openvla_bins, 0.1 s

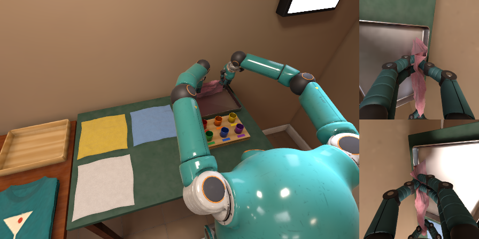R 258 -233 1139, -11 26 96, 25 94 -23, 0, tips 0 -7 146, 12 4 148, -12 5 147. L 85 -183 1122, -10 28 95, -25 -94 25, 0, tips 0 6 144, 12 -7 146, -12 -7 145. Base. Camera 1685, -1 -66 -75

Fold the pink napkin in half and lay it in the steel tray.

129 132 129 125 129 127 0 128 128 128 128 128 128 128 128 128 129 132 129 125 129 127 0 128 128 128 128 128 128 128 128 128 128 128 128
